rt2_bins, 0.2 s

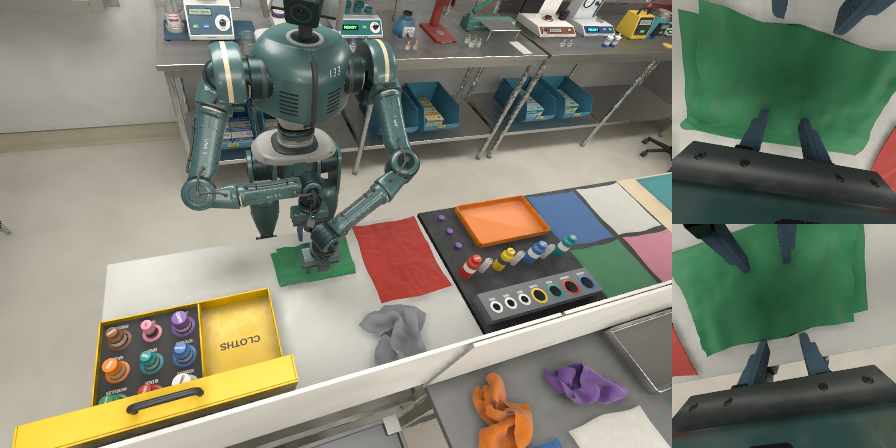R 318 -35 43, 14 -1 -99, -1 -100 1, 42. L 429 -35 15, -14 2 -99, 2 100 1, 42. Base. Camera 961 -267 961, -57 28 -77, 30 94 13

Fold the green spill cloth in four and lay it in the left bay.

0 128 128 128 128 128 128 157 132 127 128 128 128 128 157 128 128 128
